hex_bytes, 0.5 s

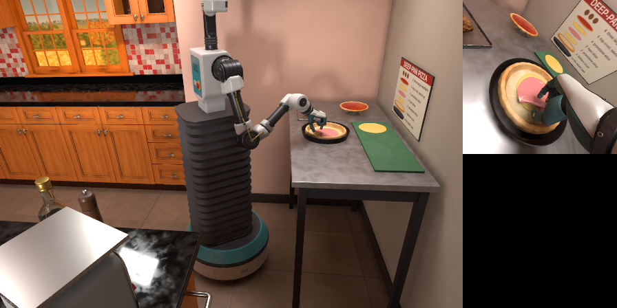R 424 691 1585, 14 99 6, 93 -16 33, 16, tips 15 25 124, 15 69 125, 6 43 74, -10 40 65, -21 39 59. Base. Camera 740, -2 46 89, 100 5 0

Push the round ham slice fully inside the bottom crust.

7359C053160C7FD854D4E80080080080080080080080080080180480E800800800800800800
